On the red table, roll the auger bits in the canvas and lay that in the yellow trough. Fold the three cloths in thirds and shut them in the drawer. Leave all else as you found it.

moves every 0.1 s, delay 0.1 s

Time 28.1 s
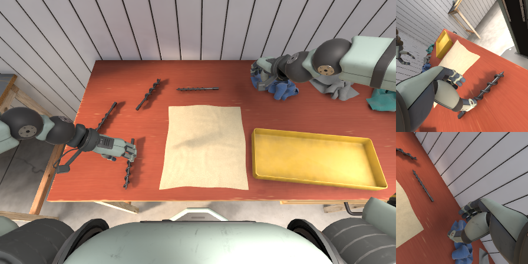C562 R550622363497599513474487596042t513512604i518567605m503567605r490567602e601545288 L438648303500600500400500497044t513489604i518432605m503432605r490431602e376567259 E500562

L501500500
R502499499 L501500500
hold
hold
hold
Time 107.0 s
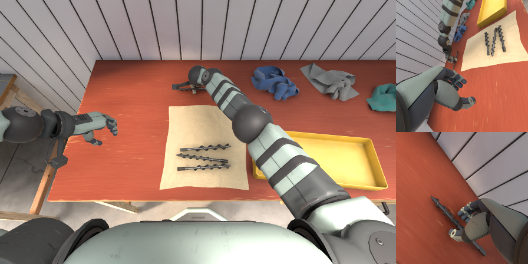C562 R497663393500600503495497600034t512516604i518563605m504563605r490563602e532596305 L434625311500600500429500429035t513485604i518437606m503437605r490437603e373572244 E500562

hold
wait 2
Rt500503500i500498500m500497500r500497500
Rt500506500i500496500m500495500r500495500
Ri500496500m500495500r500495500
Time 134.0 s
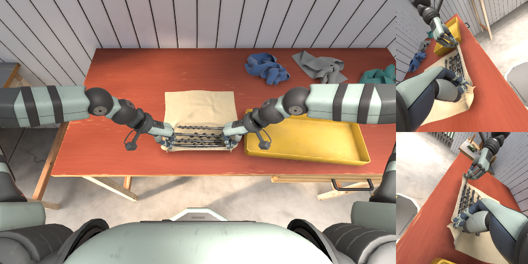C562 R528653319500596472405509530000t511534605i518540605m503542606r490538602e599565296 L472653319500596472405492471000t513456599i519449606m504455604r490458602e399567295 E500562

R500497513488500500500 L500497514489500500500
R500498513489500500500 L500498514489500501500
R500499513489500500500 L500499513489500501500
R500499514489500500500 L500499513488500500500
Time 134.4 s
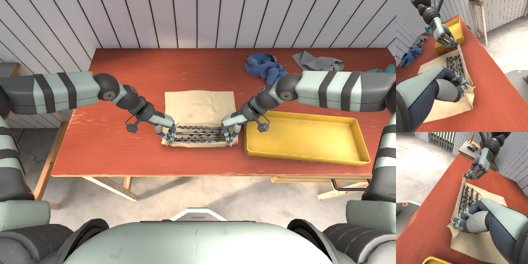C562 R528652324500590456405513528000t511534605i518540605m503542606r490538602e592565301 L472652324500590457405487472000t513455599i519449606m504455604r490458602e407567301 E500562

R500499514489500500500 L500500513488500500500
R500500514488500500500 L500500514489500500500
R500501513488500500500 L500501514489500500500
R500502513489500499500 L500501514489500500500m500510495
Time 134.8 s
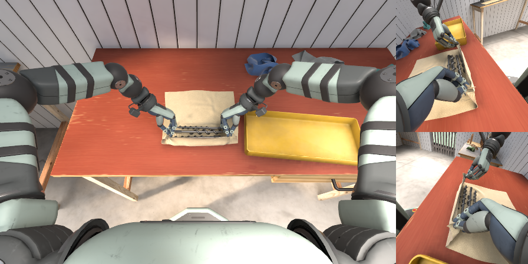C562 R528651330499581441405518526000t511534605i518540605m503542607r490538602e582568306 L472652330500582442405482475000t513455599i519449606m504455604r490458602e416570306 E500562

R500502513490500499500 L500502514489500500500
R500502513490500500500 L500502513489500500500
R500503512490500500500 L500503511490500500500t505477484
R500502510491500500500 L500502510491500501500
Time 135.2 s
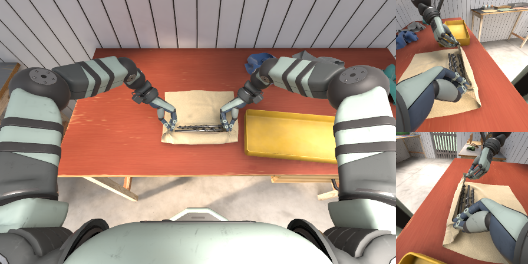C562 R528652335500571430405522523000t511534605i518540605m503542607r490538602e570574310 L472653336500571430405479478000t513455599i519449606m504455604r490458602e430575310 E500562

R499501507493500500500 L500501508493500501500
R500500505495500500500 L500499505495500500500
L500499501i497526487e516512501
R500499499
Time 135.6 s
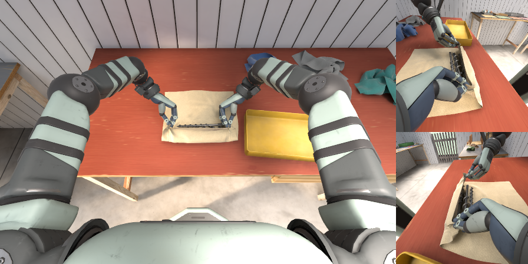C562 R528653339500564423405524520000t511534605i518540605m503542607r490538602e562580310 L472653339500564423405476480000t513455599i519449606m504455604r490458602e438580311 E500562

hold
hold
Lr500501500
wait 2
R500499497 L500498497
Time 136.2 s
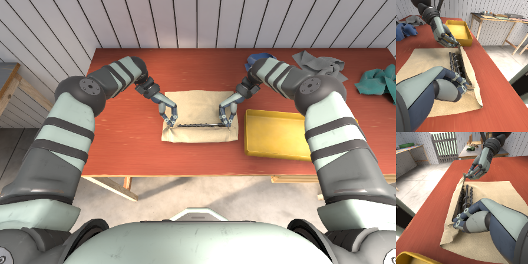C562 R528653339500564423405524520000t511534605i518540605m503542607r490538602e562580311 L472653339500564423405477480000t513455599i519449606m504455604r490459602e439581311 E500562

hold
hold
hold
R500499497 L500499497
R500499496 L500499496 B502500500
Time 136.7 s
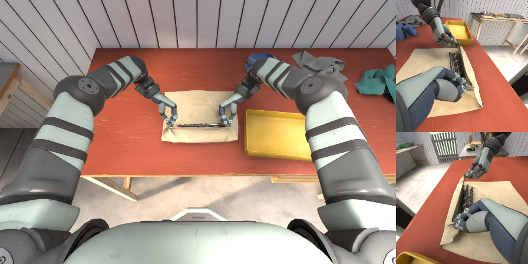C562 R528653339500564423405524520000t511534605i518540605m503542607r490538602e563579311 L472653339500564423405476480000t513455599i519449606m504455604r490459602e439580311 E500562

R500498494 L499499494 B504500500
R500499492 L499499492 B506500500
R500500491 L500500490 B508500500
R500499488 L500499488 B510500500
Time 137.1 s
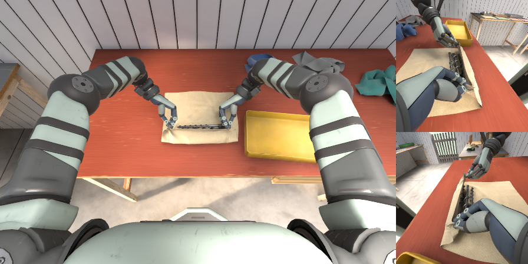C562 R528653336500564423405524520000t511534605i518540605m503542607r490538602e565578311 L472653336500564423405476480000t513455599i519449606m504455604r490459602e435579311 E500562

R500499487 L500499487 B512500500
R500499486 L500499485 B513500500
R500499484 L500499484 B514500500
R500499483 L500499483 B515500500
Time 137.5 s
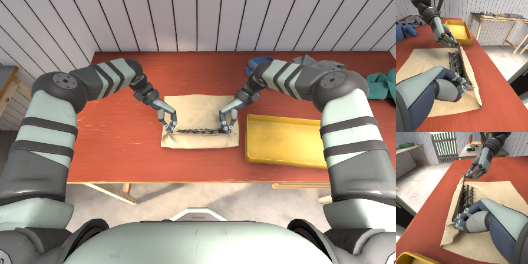C562 R528652331500564423405524520000t511534605i518540605m503542607r490538602e571575309 L472653331500564423405477480000t513455599i519449606m504455604r490459602e429576310 E500562

R501499482 L500499482 B516500500
R501499482e512502495 L500499482 B517500500
R500499482e512503496 L500499482 B517500500
R500500482e512501496 L500500482 B517500500
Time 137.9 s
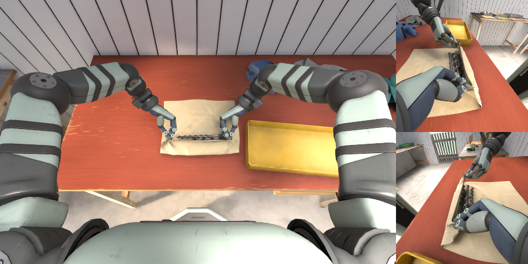C562 R528653324500564423405524521000t511534605i518540605m503542607r490538602e578574307 L472653324500564424405476480000t513455599i519449606m504455604r490459602e422575308 E500562

R500499482 L500500481 B516500500
R500499483 L499499482 B515500501
R500499484 L499498483 B515500501
R500499485 L500499485 B514500500
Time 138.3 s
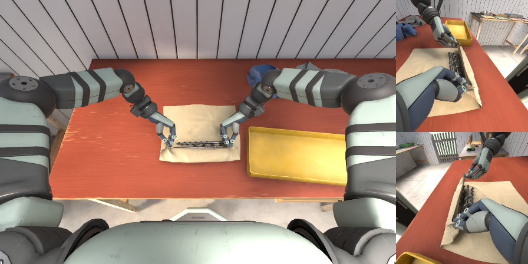C562 R528652317500564423405524520000t511534605i518540605m503542607r490538602e583573305 L472653317500564423405476480000t513455599i519449606m504455604r490459602e415575305 E500562

R500499487 L500500487 B512500499
R501499488 L500500489 B510500500
R501499489 L500499490 B509500500
R500499491 L500499491 B508500500
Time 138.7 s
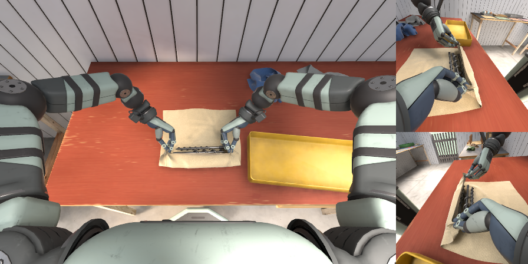C562 R528652312500564423405524520000t511534605i518540605m503542607r490538602e587573303 L472653313500564423405476480000t513455599i519449606m504455604r490459602e412575303 E500562

R500500494 L500499493 B505500500
B503500500
R500499497
hold
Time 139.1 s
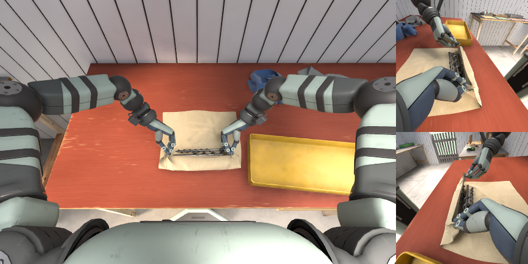C562 R528652311500564423405524520000t511534605i518540605m503542607r490538602e588573303 L472653311500564423405476480000t513455599i519449606m504455604r490459602e411575303 E500562

hold
hold
R500500501499500500500 L500500502499500500500
R500500504498500500500 L500500504498500500500
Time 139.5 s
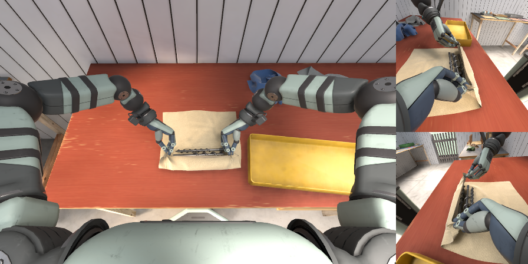C562 R528652312500564423405524520000t511534605i518540605m503542607r490538602e587573304 L472653312500564423405476480000t513455599i519449606m504455604r490459602e411575303 E500562

R500501507496500500500 L500500507496500500500
R500501509495500500500 L500501508495500500500
R500501509495500500500 L500501509495500500500
R500500510496500500500 L500501510495500500500
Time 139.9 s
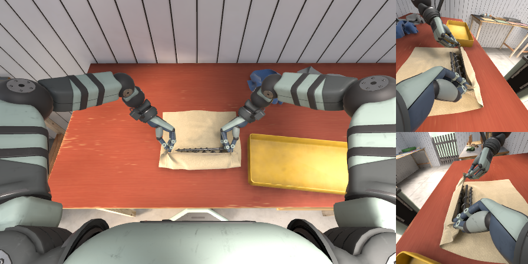C562 R528653315500559419405525519000t511534605i518540605m503542607r490538602e582575306 L472653315500559419405475482000t513455599i519449606m504455604r490459602e417576306 E500562

R500501509496500500500 L500501509495501500500
R500502509496499500500 L501501509496501500500
R500502509496500500500 L501502509496500501500
R499502509496500500500 L500503509496500501500
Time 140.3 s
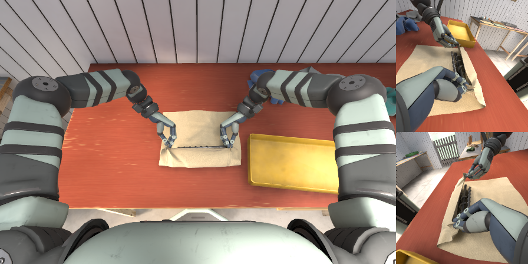C562 R528653319500554416405526517000t511534605i518540605m503542607r490538602e575577308 L472654320500554416405474484000t513455599i519449606m504455604r490459602e425578309 E500562

R500503508496500500500 L500503508496500500500
R500503508496500500500 L500503508497500500500
R500503507497500500500 L500503508497500500500
R500503506498500500500 L500503506497500500500
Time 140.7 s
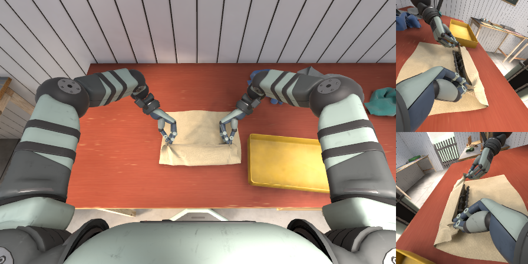C562 R528655323500549413405527515000t511534605i518540605m503542607r490538602e569580310 L472655324500549413405473485000t513455599i519449606m504455604r490459602e432581310 E500562

R500502505498500500500 L500502504
R500501503 L500501503499500500500
hold
hold
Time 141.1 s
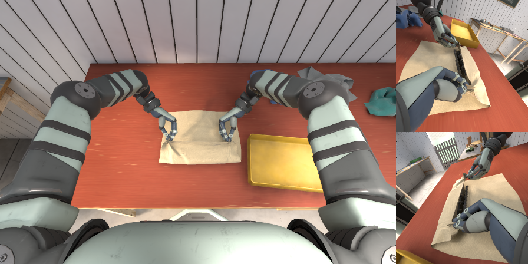C562 R528655325500547412405527515000t511534605i518540605m503542607r490538602e565583310 L472656325500547412405473486000t513455599i519449606m504455604r490459602e436583310 E500562

hold
hold
Le500501500
Le496499499
hold
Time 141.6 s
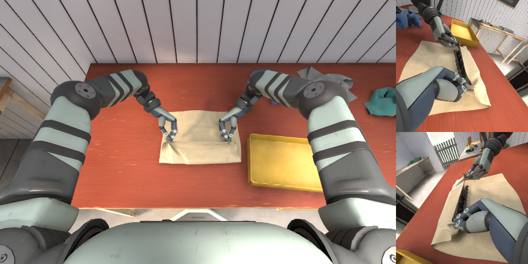C562 R528655325500547412405527515000t511534605i518540605m503542607r490538602e565582310 L472656325500547412405473486000t513455599i519449606m504455604r490459602e435583310 E500562

Le497499499
R500500499
Re500501500
Re503500500
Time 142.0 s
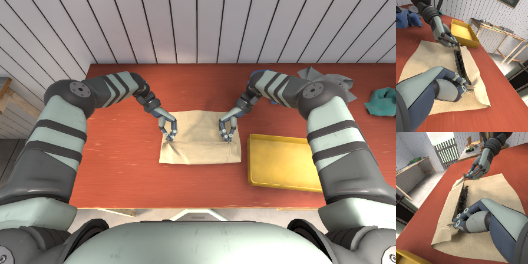C562 R528656325500547412405527515000t511534605i518540605m503542607r490538602e566583310 L472656325500547412405473486000t513455599i519449606m504455604r490459602e433582310 E500562

Re504499500
R500500500 L500500500
R500501502 L500501502
R500502504501500500500 L500502504501500500500
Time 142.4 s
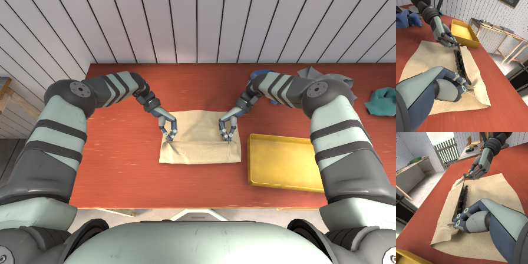C562 R528656326500547412405527515000t511534605i518540605m503542607r490538602e566582310 L472656326500547412405473486000t513455599i519449606m504455604r490459602e434583310 E500562

R500502505 L500502505502500500500
R500502505501500500500 L500502504
R500502504501500500500 L500502504501500500500e503507499
R500502503 L500502503501500500500e502506499
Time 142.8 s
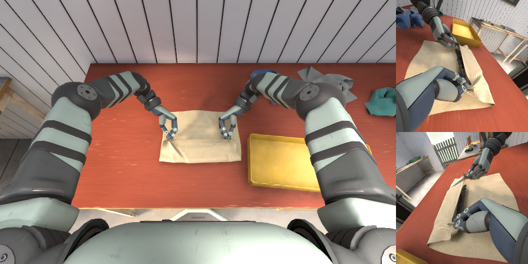C562 R528657329500549413405527515000t511534605i518540605m503542607r490538602e564584310 L472658329500549413405473485000t513455599i519449606m504455604r490459602e435584310 E500562

R500501502501500500500 L499501501
L500500500
hold
hold
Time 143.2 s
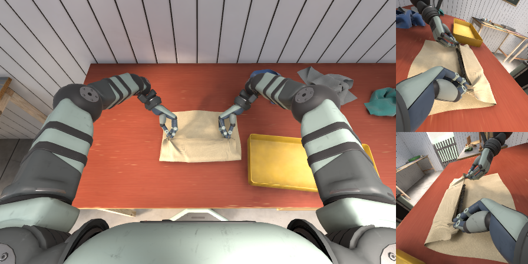C562 R528658330500549413405527515000t511534605i518540605m503542607r490538602e563586310 L472658330499549413405473485000t513455599i519449606m504455604r490459602e436585310 E500562

hold
R500499498t507537478i497481489m501488492r500503501 Lt504481488i498523489m500507496r500498500
Rt504517491i499498498m500501497r499510501 Lt501498499i498510496m500498499r499492500
Rt502494499i500513501m500512499r499520502 Lt500518505i499497499m500490501r499483501
Rt501486500i500517501m500515499r499519501 Lt500524505i500493499m501489501r500487500
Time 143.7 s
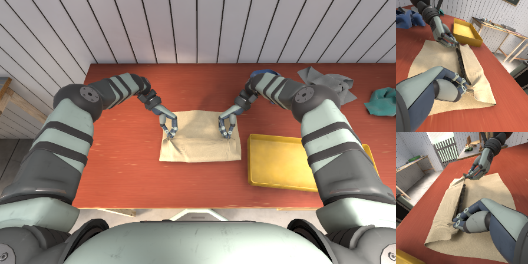C562 R528658330500549413405527515000t511535604i518542605m503544606r489544603e563586310 L472658330500549413405473485000t512455599i518448606m503454604r489455602e436585310 E500562

Rt502482500i500518499m500515499r501512499 Lt501527505i500492500m501487502
Rt501488501i500510500m500508500 Lt500515502i500494501m500493501r501496499
Rt500496500i500503500m500502500 Lt500505500i500498500m500497500
Lr500498500
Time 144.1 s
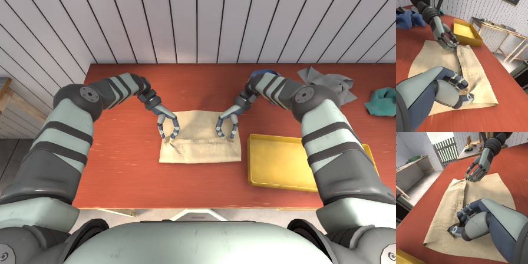C562 R528658330500549413405527515027t513520604i518560605m503559605r490559602e563586310 L472658330500549413405473485027t513481605i518441606m504441606r490443602e436585310 E500562

Lt500498500
Lt500499500
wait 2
R500497504503500500500 L500497504503500500500
R500495509506501499500 L500495509506499500500
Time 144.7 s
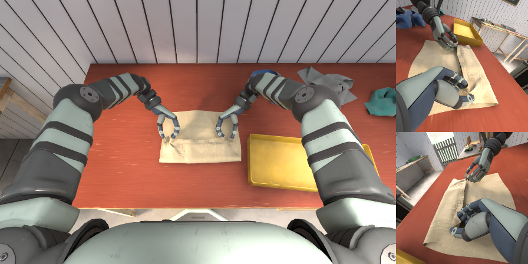C562 R528658330500550414405527516026t512520604i518558605m503558605r490559602e563585310 L472658330500550414405473485025t513480604i518442605m504442605r490442602e436585310 E500562

R499490510510503497500 L501490510510497502500
R499487507512505495500 L502487506512495504500
R499484502514506494500 L503484502514494506500
R499484497513506493500 L503485498513493507500
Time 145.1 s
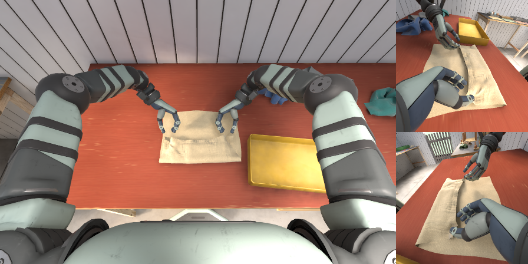C562 R527654334499563423408529526026t512520604i518558605m503558605r490559602e570575309 L472654334501564423407472475025t513480604i518441605m504442605r490442602e430574310 E500562

R498484496513507493500 L503484496513493508500
R498485496513507493500e518471492 L503485495513493508500
R498486496512507493500 L502486495512493507500
R498488495511506494500 L502487495511494505500
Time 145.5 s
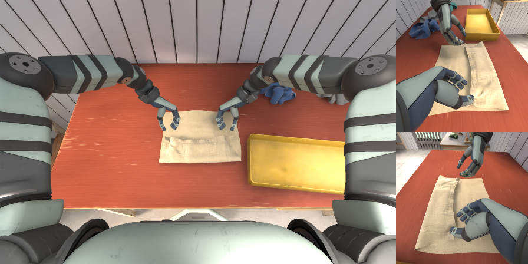C562 R526648333499577436414533540026t512520604i518558605m503558605r490559602e579562306 L474649333501577436414468460025t513480604i518441605m504442605r490442602e421561307 E500562

R498490496508505495500 L502490496508496504500e490489494
R499492498506503497500 L502493498506497503500
R500496499503502498500 L501496499503498502500
L500498499
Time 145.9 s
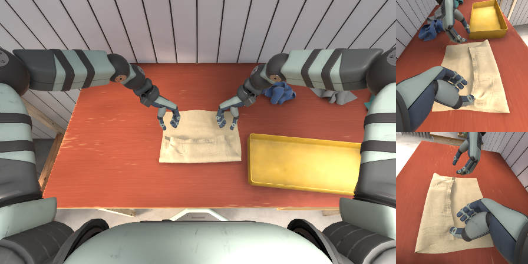C562 R526645333500582443418533547026t512520604i518558605m503558605r490559602e582556304 L474646333500582443418468453025t513480604i518441605m504442605r490442602e417557305 E500562

R500500499500500500500
hold
R500499498
R500499498
L500500499
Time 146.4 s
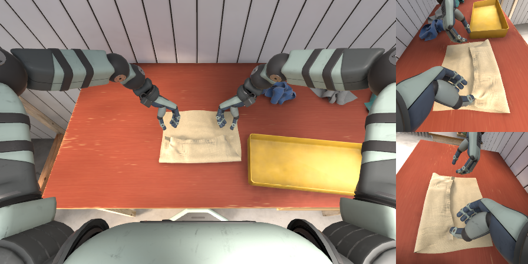C562 R526645333500582443418533547026t512520604i518558605m503558605r490559602e582556304 L474646333500582443418468453025t513480604i518441605m504442605r490442602e417557304 E500562

hold
hold
hold
R499500496502503500500t500497500i500503500m500503500r500503500 L502500497502497501500t500504500i500496500m500496500r500496500
R498501494504507499500t500493500i500507500m500507500r500507500 L503501494504493501500t500508500i500493500m500493500r500492500
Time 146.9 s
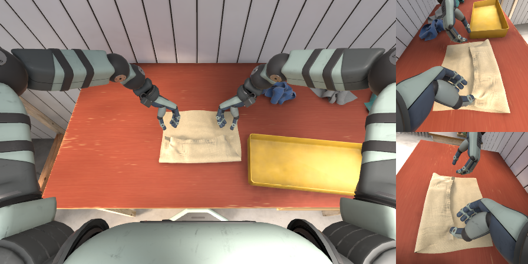C562 R526645332499582443419533549026t512520604i518559605m503559605r490559602e583556304 L475646333501583444419468452026t513480604i518441605m504441605r490441602e417557304 E500562

R498502492507511499500t500490500i500510500m500510500r500510500 L503501491507489501500t500511500i500490500m500490500r500489500
R497502489508514499500t500489500i500511500m500511500r500511500 L504502488508486501500t500512500i500489500m500489500r500489500
R497502488509515499500t500488500i500511500m500511500r500511500 L505502488509485501500t500512500i500489500m500488500r500489500
R496502489509515499500t500488500i500511500m500511500r500511500 L505503488509485500500t500512500i500489500m500488500r500489500
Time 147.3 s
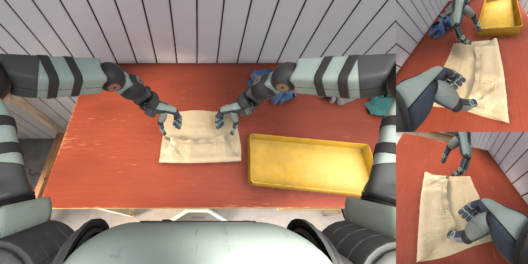C562 R524647329491588454430528566051t512508604i518571606m503571605r490572602e590556300 L477647329509588454430472435052t513493604i518428605m503428605r490428602e410556301 E500562

R496503489509515499500t500488500i500511500m500512500r500511500 L505503488509485500500t500512500i500489500m500488500r500488500
R496503489509515499500t500488500i500511500m500512500r500510500 L505503488508484501500t500511500i500489500m500489500r500490500
R496503488509515500500t500489499i500510499m500512500r500511500 L505503488508485501500t500510499i500492500m500490500r500489500
R497503488509515500500i500507499 L505503488509485501500i500494499m500493500
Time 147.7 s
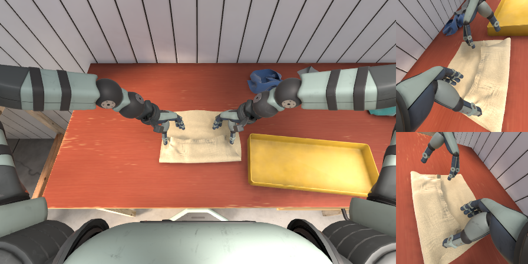C562 R522648325484593468447519582080t512493604i518586605m503586606r490585603e594556297 L479649325517593467446481418080t512507604i518414605m503414605r489414603e406557298 E500562

R496504488508515499500 L505503487509485501500e499507501
R496503489508515499500 L505503487509485501500
R495503489509515499500 L505504488509485501500
R495504488509515499500e489508509 L506504488509485501500
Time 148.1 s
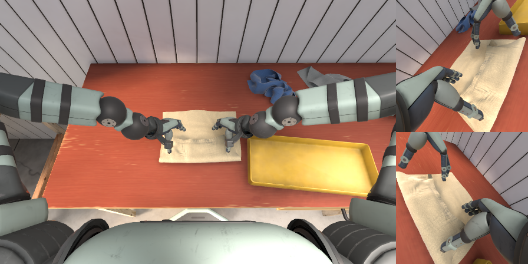C562 R520650322480596483466509594081t512490603i518589604m503590606r490590602e593558299 L481651321520597484466491406080t512510603i518411604m503410605r489410602e407559300 E500562

R496504489508514499500e483507512 L505503489508486501500
R497503490507513499500e479505513 L505502490507488501500
R497502492506510499500e478503512 L504502492505490501500
R497501494505507499500 L503501494504493501500
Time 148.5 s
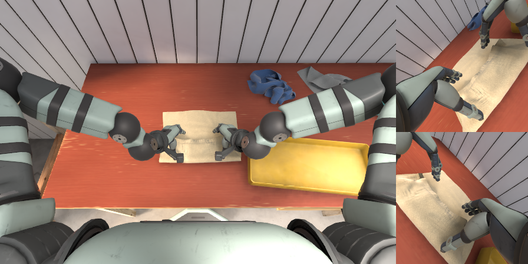C562 R519652318479598497484499599081t512490603i518589604m503590606r490590602e586560304 L483652318521598497483501401080t512510603i518411604m503410605r489410602e417560305 E500562

L501500496503496500500
R499499498501501500500
hold
hold
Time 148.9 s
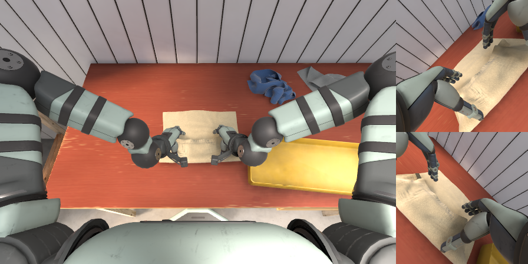C562 R519652318479598500487497599081t512490603i518589604m503590606r490590602e582560305 L483652317521598500486503401080t512510603i518411604m503410605r489410602e420561307 E500562

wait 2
R500500500
hold
R500499500 L501499499
hold
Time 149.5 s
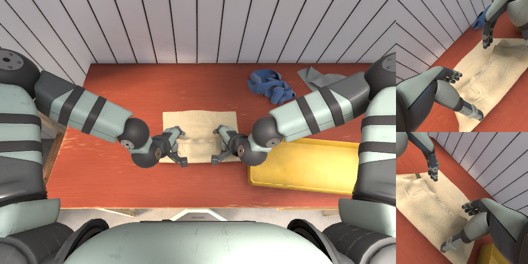C562 R519652318480598500486497599081t512490603i518589604m503590606r490590602e583560305 L483652317521598500486503401080t512510603i518411604m503410605r489410602e420561307 E500562

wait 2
Lt500501500i500499500
Lt500505498i500493497m500497498r500499499
Lt499512494i500486492m500490494r500494496
Lt500516489i500483489m500486491r500488492
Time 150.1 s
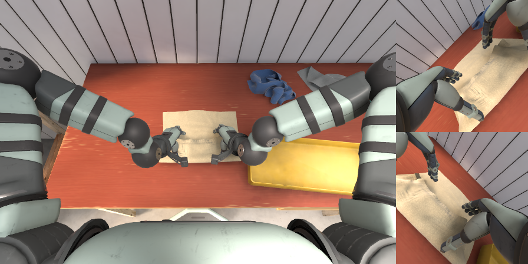C562 R519652318479598500487497599081t512490603i518589604m503590606r490590602e583560305 L483652317521598500486503401080t512513602i518408603m503409604r489409602e420561307 E500562

Lt498515489i500485489m500486490r500486491
Lt498510491i500488490m500488491r500486490
Li500492492m500492494r500490492
Li500494493
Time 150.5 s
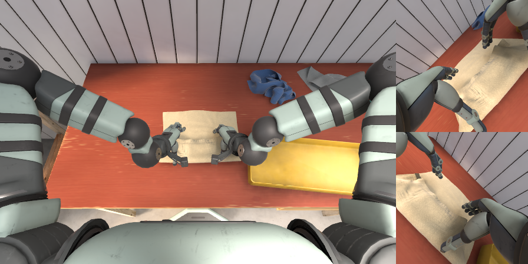C562 R519652318479598500487497599081t512490603i518589604m503590606r490590602e583560305 L483652317521598500486503401080t510530591i518393594m503393593r489393591e420561307 E500562

Lt502501498
Lt503501499i500500498
Rt500496499i500505498m500502499r500501499 Li500501500
Rt500489494i500512493m500509495r500506497
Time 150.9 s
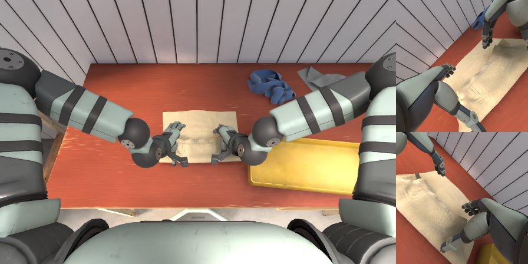C562 R519652318479598500487497599081t512490603i518589604m503590605r490590602e583560305 L483652317521598500486503401080t512531589i518389589m503390591r489389588e420561307 E500562

Rt500484490i499517489m500514491r500513492
Rt500484488i500516488m500515489r500515490
Rt499489491i500511491m500511491r500515489
Rm500508493r500510492
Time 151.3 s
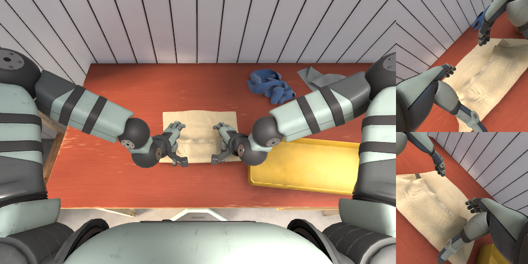C562 R519652318479598500487497599081t512473593i518607593m503604596r490603594e583560305 L483652317521598500486503401080t513531589i518390589m503390591r489389588e420561307 E500562

Rt500497497r500506495
hold
R500500499t501502501i500497502m500497502r500497503 L500500499t500498502i500502502m500503502r500502502
R500502499t501505505i500493505m500493506r500493506 L500502499t500494505i500506505m500506505r500506505
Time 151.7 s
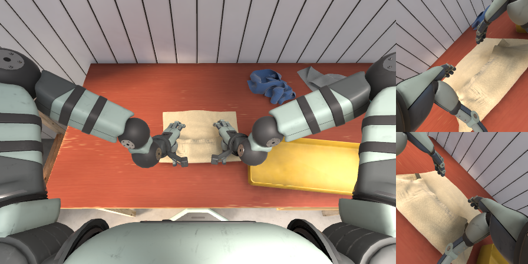C562 R519652318479598500486497599081t512469589i518610590m503610591r489611588e583560305 L483652317521598500486503401080t513531589i518390589m503390591r489389588e420561307 E500562

R500504498t501509507i500490507m500490508r500490508 L500504499t500491507i500509507m500509507r500509507
R499506498t500510508i500490508m500490508r500494504 L500506498t500490508i500511508m500510507r500511508
R499508498t500508506i500497503m500496504r500494504 L500507498t500492506i500504503m500505504r500505504
R499508498i500497502m500497502r500496503 L500507499i500504503m500504503r500504503
